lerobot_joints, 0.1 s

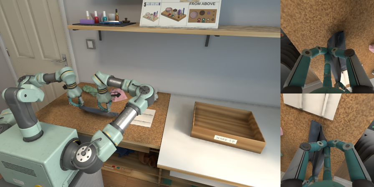R joints 115 29 -88 111 -113 115 58, 445 -97 95, 17 0 -99, -96 23 -17, 2, tips 0 -10 144, 8 4 143, -7 4 143. L joints 108 31 -79 112 -124 127 51, 450 114 96, 18 0 -98, 96 23 17, 2, tips 0 10 144, 7 -4 143, -8 -4 143. Torso joints 129. Base. Camera -306 -514 666, 85 22 -47, 26 -97 1
{"right_j1.pos": 114.9, "right_j2.pos": 29.0, "right_j3.pos": -88.3, "right_j4.pos": 111.4, "right_j5.pos": -112.8, "right_j6.pos": 114.8, "right_j7.pos": 58.2, "right_grip.pos": 2, "right_thumb_x.pos": 0.0, "right_thumb_y.pos": -9.7, "right_thumb_z.pos": 143.8, "right_index_x.pos": 8.2, "right_index_y.pos": 4.0, "right_index_z.pos": 142.8, "right_middle_x.pos": -7.4, "right_middle_y.pos": 4.1, "right_middle_z.pos": 143.0, "left_j1.pos": 107.6, "left_j2.pos": 30.9, "left_j3.pos": -78.5, "left_j4.pos": 111.7, "left_j5.pos": -123.5, "left_j6.pos": 126.9, "left_j7.pos": 50.5, "left_grip.pos": 2, "left_thumb_x.pos": 0.0, "left_thumb_y.pos": 10.4, "left_thumb_z.pos": 144.3, "left_index_x.pos": 7.3, "left_index_y.pos": -4.0, "left_index_z.pos": 142.9, "left_middle_x.pos": -7.9, "left_middle_y.pos": -3.8, "left_middle_z.pos": 143.2, "t1.pos": 128.8, "forward.pos": 0.0, "left.pos": 0.0, "turn_left.pos": 0.0}

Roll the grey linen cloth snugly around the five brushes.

{"right_j1.pos": 115.0, "right_j2.pos": 28.9, "right_j3.pos": -88.4, "right_j4.pos": 110.8, "right_j5.pos": -112.8, "right_j6.pos": 114.8, "right_j7.pos": 57.7, "right_grip.pos": 0, "right_thumb_x.pos": 0.0, "right_thumb_y.pos": -0.5, "right_thumb_z.pos": 138.7, "right_index_x.pos": -3.4, "right_index_y.pos": -2.0, "right_index_z.pos": 135.7, "right_middle_x.pos": 3.8, "right_middle_y.pos": -2.3, "right_middle_z.pos": 135.9, "left_j1.pos": 107.7, "left_j2.pos": 30.9, "left_j3.pos": -78.7, "left_j4.pos": 111.1, "left_j5.pos": -123.5, "left_j6.pos": 126.9, "left_j7.pos": 50.0, "left_grip.pos": 0, "left_thumb_x.pos": 0.0, "left_thumb_y.pos": 0.9, "left_thumb_z.pos": 139.0, "left_index_x.pos": -4.5, "left_index_y.pos": 2.8, "left_index_z.pos": 135.6, "left_middle_x.pos": 4.7, "left_middle_y.pos": 2.6, "left_middle_z.pos": 135.2, "t1.pos": 128.8, "forward.pos": 0.0, "left.pos": 0.2, "turn_left.pos": 0.0}
